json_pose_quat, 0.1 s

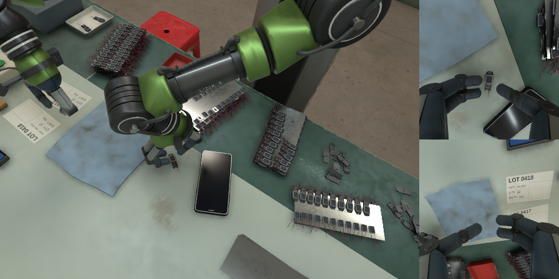R 470 -299 111, -1 0 -100, -8 -100 0, 21, tips 0 -20 130, 12 19 130, -12 18 131. L 378 -68 19, -1 -1 -100, -86 51 1, 22, tips 0 20 130, 12 -19 131, -12 -19 131. Camera 637 151 621, -49 -25 -84, -56 82 9
{"right": {"position": [0.470, -0.299, 0.111], "rotation": [0.002, -0.999, 0.042, 0.003], "gripper": 0.021, "thumb": [0.000, -0.020, 0.130], "index": [0.012, 0.019, 0.130], "middle": [-0.012, 0.018, 0.131]}, "left": {"position": [0.378, -0.068, 0.019], "rotation": [0.010, 0.492, -0.870, 0.002], "gripper": 0.022, "thumb": [0.000, 0.020, 0.130], "index": [0.012, -0.019, 0.131], "middle": [-0.012, -0.019, 0.131]}}

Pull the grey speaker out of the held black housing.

{"right": {"gripper": 0.022, "index": [0.012, 0.019, 0.131], "middle": [-0.012, 0.019, 0.131]}, "left": {"position": [0.375, -0.061, 0.018], "rotation": [0.037, 0.511, -0.859, 0.011], "index": [0.012, -0.018, 0.131]}}
